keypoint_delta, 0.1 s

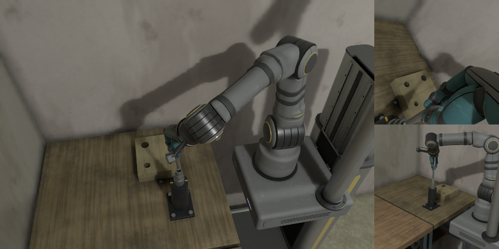R -39 642 528, 0 100 0, -54 0 84, 3, tips 12 30 104, 19 45 106, 3 46 105. Camera 1724, -1 71 70, 100 1 0

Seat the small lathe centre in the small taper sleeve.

R500504501497499504502499496t503510497i498493497m500498499
